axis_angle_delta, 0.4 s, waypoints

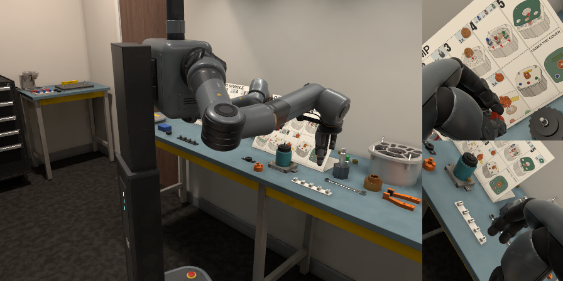R 392 -386 1038, 0 0 -100, 72 70 0, 71, tips 17 3 124, 27 90 125, 6 90 124, -13 40 66. L 534 20 1006, 11 0 -99, -96 -27 -11, 6, tips 18 -35 123, 24 -56 124, 6 -58 124, -14 -43 56. Base. Camera -371 -1119 1443, 42 84 -34, 90 -44 1

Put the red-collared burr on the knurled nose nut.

right position: 0.0 0.0 0.0; gripper: 7.1; thumb: 0.0 0.0 0.0; index: 0.0 0.0 0.0; middle: 0.0 0.0 0.0; ring: 0.0 0.0 0.0
left position: 0.9 -4.8 -2.8; rotation: 0.01 0.01 -1.00 1.0; gripper: 0.0; thumb: 0.4 -3.5 -1.8; index: -0.2 1.7 -0.8; middle: 0.0 1.9 -1.1; ring: 0.0 0.0 0.0
base: 0.0 0.0 0.0
